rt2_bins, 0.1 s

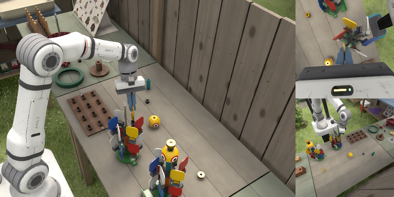R 506 75 1103, -11 -33 -94, -96 29 1, 2. Base. Camera 98 -665 1939, 40 61 -68, 84 -54 1

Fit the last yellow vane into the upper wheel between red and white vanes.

0 128 128 127 128 128 128 254 128 128 128
